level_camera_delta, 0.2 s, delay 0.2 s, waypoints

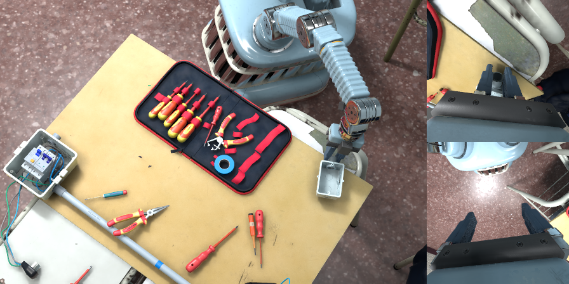R -21 1563 1310, 0 100 0, 25 0 -97, 94. L 373 1710 664, -20 95 -22, 97 17 -16, 24. Camera 2510, 1 92 38, 100 -1 0

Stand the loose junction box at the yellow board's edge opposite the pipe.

R500500500500500500500 L499513501500499500494
